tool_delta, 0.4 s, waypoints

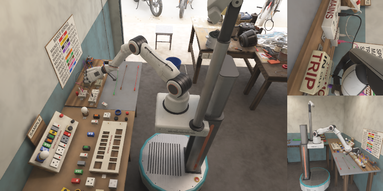R -494 1081 1289, -68 54 50, -63 -8 -77, 0, tips 19 57 154, 26 80 158, 9 64 89, -14 61 80, -31 59 72. Base. Camera 1132, 0 71 71, 100 0 0

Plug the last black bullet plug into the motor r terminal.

R518497505500502500500t511530481i507471479m500500500r500500500l501500500 B500500500
